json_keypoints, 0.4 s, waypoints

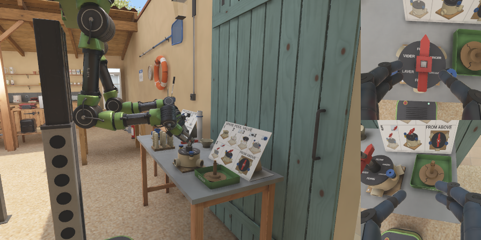R 483 -219 1039, 68 14 -71, 20 -98 0, 48, tips 0 -33 145, 12 32 146, -12 32 147. L 580 2 1011, 40 -1 -92, -3 -100 -1, 59, tips 0 38 146, 12 -37 147, -12 -37 147. Base. Camera 47 -1151 1329, 39 91 -17, 92 -40 -1
{"right": {"points": [400.7, -236.4, 1125.0, 476.0, -186.2, 1039.2, 489.7, -252.6, 1039.2], "thumb": [0.0, -33.2, 145.4], "index": [11.5, 31.7, 146.4], "middle": [-11.5, 31.9, 146.9]}, "left": {"points": [532.2, 2.4, 1121.4, 579.0, -37.8, 1011.2, 581.8, 40.8, 1011.8], "thumb": [0.0, 38.5, 145.7], "index": [11.5, -37.4, 146.8], "middle": [-11.5, -37.0, 146.8]}, "base": [0.0, 0.0, 0.000]}

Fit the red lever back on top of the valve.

{"right": {"points": [399.8, -236.0, 1125.4, 475.1, -185.6, 1039.6, 489.0, -252.7, 1039.6], "index": [11.5, 32.4, 146.3], "middle": [-11.5, 32.1, 146.9]}, "left": {"points": [443.9, 91.3, 1141.3, 507.2, 41.4, 1043.5, 518.2, 122.3, 1043.5], "thumb": [0.0, 39.5, 145.8], "index": [11.5, -38.9, 146.8], "middle": [-11.5, -38.6, 146.8]}, "base": [-0.1, 0.0, 0.000]}
